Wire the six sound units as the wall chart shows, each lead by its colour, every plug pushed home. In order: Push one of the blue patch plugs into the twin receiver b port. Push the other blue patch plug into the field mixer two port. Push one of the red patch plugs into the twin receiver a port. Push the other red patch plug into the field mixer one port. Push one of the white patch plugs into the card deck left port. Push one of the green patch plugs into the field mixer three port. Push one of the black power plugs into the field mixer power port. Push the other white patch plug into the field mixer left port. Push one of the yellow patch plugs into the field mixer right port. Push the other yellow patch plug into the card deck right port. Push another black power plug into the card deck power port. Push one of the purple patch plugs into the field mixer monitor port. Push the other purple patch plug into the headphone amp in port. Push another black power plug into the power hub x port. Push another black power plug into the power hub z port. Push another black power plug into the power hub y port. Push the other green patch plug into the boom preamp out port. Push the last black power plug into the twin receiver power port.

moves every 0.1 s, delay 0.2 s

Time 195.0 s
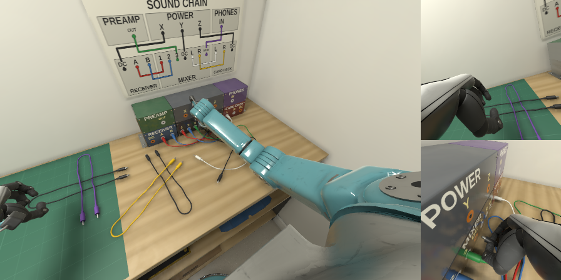C545 R494625391453582532585533541000t519540604i518559607m506545562e545591313 L393598294505588547573529439012t517472607i517434608m506456574e388582187 E469545

Rm500500501
R500500500
hold
hold
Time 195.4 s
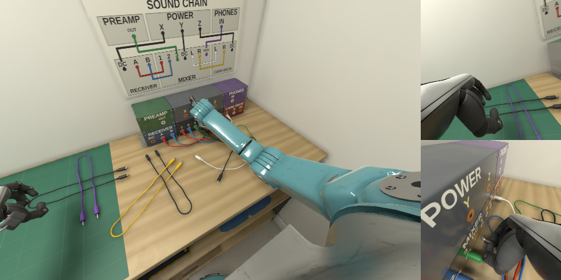C545 R494625391453582532585533541000t518539605i518560607m506546561e545591313 L393598294505588547573529439012t517472607i517434608m506456574e388582187 E469545

R498501501500499500500
R497502502500498499500
R497502503
R498501504
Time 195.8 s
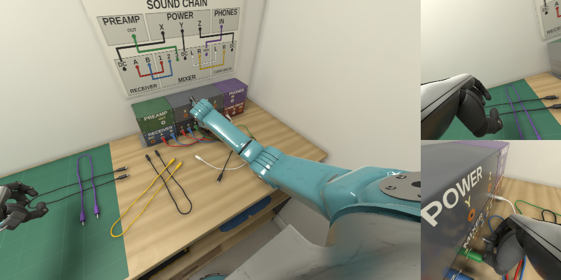C545 R494625391453582531585533541000t518539605i518559607m506546562e545591313 L393598294505588547573529439012t517472607i517434608m506456574e388582187 E469545

R498500503
R498500503
R498500503
R498500503t502512493i503487491m500499501
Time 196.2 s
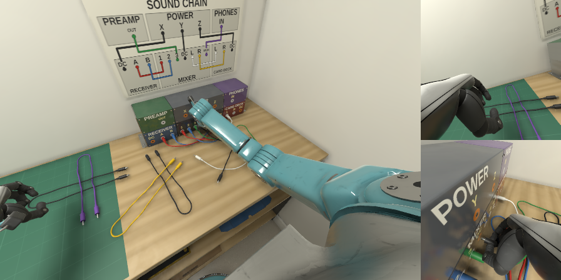C545 R493626392453583531585532542000t518539605i518560607m506546562e543590314 L393598294505588547573529439012t517472607i517434608m506456574e388582187 E469545

Rt503515491i503484489
R498500502t504518489i504482488
R499500502t504520487i504480486
R499500502501500500500t505523484i504478483
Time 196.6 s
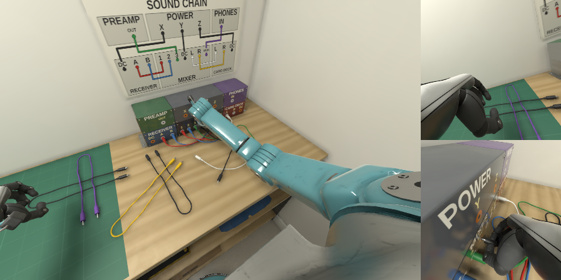C545 R493625393453583531585532542000t517539605i520559607m506545562e543590315 L393598294505588547573529439012t517472607i517434608m506456574e388582187 E469545

R499500502t505525482i505476482
R499500502500500500500
hold
hold
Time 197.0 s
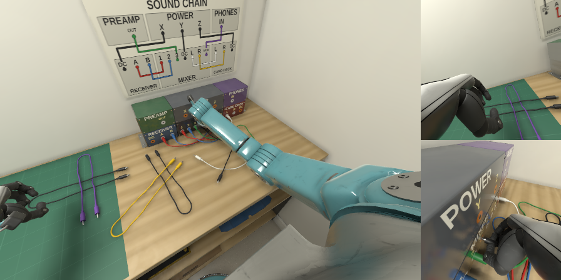C545 R493625394453582531584532543000t517539605i519559606m506545563e543590315 L393598294505588547573529439012t517472607i517434608m506456574e388582187 E469545

R498497501502505501500
R497494501504509501500
R496494502503507501500
R496496503
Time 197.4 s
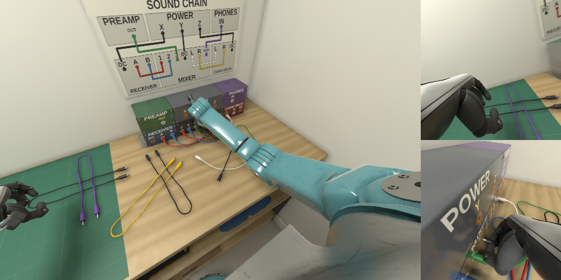C545 R492624394454582535586532539000t517539605i519559606m506545563e542590314 L393598294505588547573529439012t517472607i517434608m506456574e388582187 E469545

R496498505501499500500
R495498506
R495497507
R495497507
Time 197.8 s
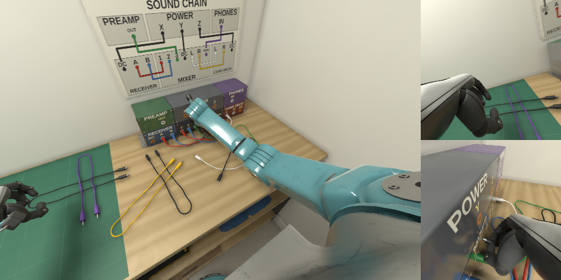C545 R492624394455581538587532537000t515540604i519559606m506545563e540590314 L393598294505588547573529439012t517472607i517434608m506456574e388582187 E469545

R494497507t509523484
R493497507
R493497507t508522484i505476483
Rt506521486i504481487
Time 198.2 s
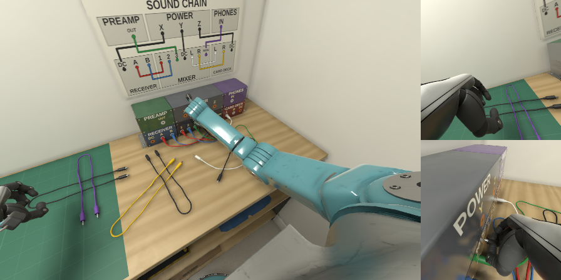C545 R491623396454580538587532537000t515543602i519555605m506545562e539589315 L393598294505588547573529439012t517472607i517434608m506456574e388582187 E469545

R502500498t506518488i503483489
R504500496t506519486i504482487
R504501496t507521485i505480485
Rt506518488i504483488m500501498
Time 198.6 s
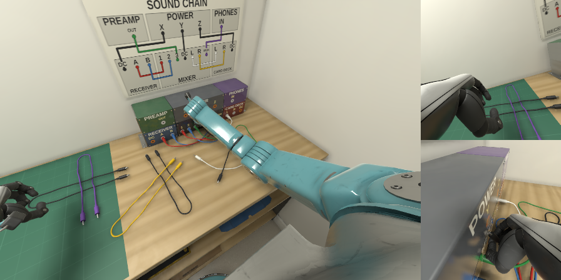C545 R490623396454580538587532537000t515545604i519553606m506545562e538588315 L393598294505588547573529439012t517472607i517434608m506456574e388582187 E469545

Rt505514491i503486491
Rt505512493i503488493
Rm500500501
R502499496
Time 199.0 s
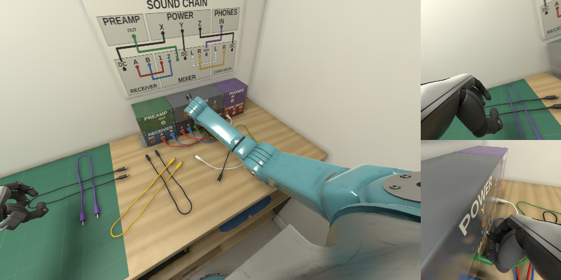C545 R491623395454581538587532537000t515545605i519553607m506546561e540589315 L393598294505588547573529439012t517472607i517434608m506456574e388582187 E469545

R504498492t505514491i503487491m500499501
R507497487500499499500t505512492i503488492
R509495483501499499500m500500501
R512496477502498498500e522513492
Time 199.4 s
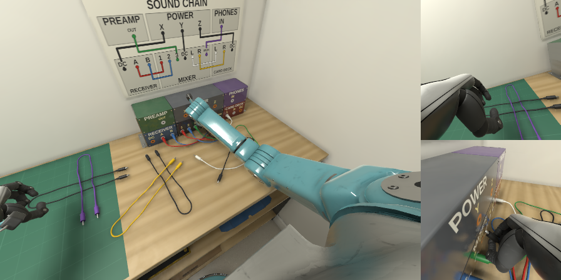C545 R492622393454581538587532538000t515545605i519552607m506545562e541590314 L393598294505588547573529439012t517472607i517434608m506456574e388582187 E469545

R513496472503497497500t505514491i503487491
R514497470504495496500t506516489i504484489
R513497470505494495500t506519486i504482486
R513499470506493494500t507521484i505480484
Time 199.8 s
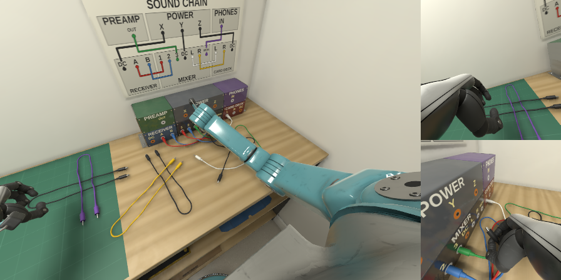C545 R497620382456581539587527542000t515545605i519552607m506545563e550595310 L393598294505588547573529439012t517472607i517434608m506456574e388582187 E469545

R510501475505494495500t508524481i506478481
R504501488502497497500
Rt507520485i504480485m500499501
Rt507517487i504483487
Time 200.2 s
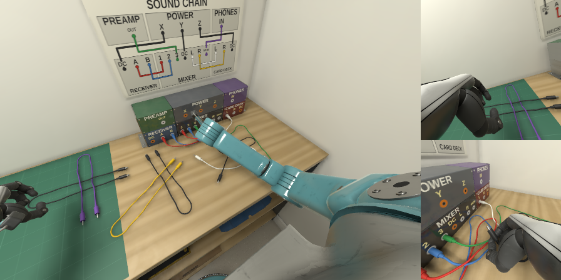C545 R502620371458581542584517551000t514546605i519552607m506545563e560601304 L393598294505588547573529439012t517472607i517434608m506456574e388582187 E469545

R500500500t506513490i503486490m500500499
Rt505510492i503490492m500501497
Rt505508493i503491493
Rt505510492i503490492m500501497
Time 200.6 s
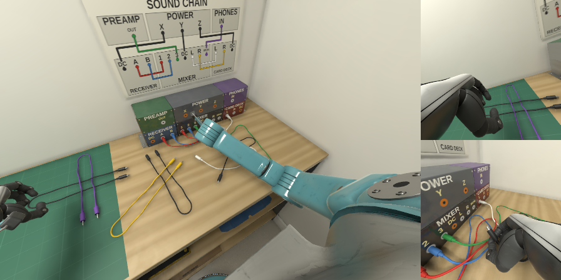C545 R502620371459581541584517551000t514545605i519552608m507545562e560601303 L393598294505588547573529439012t517472607i517434608m506456574e388582187 E469545

Rt504507494i502493494
Rt503503497i502498498m500501498
Rt503498499i502502500
R501500497t502497500i501503501m500499502
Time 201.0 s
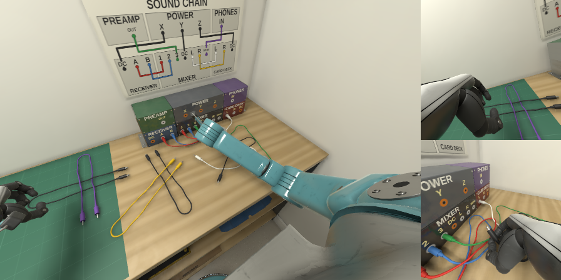C545 R502620371459581541584517551000t514544604i519551607m507546559e560601303 L393598294505588547573529439012t517472607i517434608m506456574e388582187 E469545

R502500494m500498505
R504501490502498499500m500498507
R506503487503497497500t502510495i501491495m500499506
R506506483505495496500t505520487i504481486
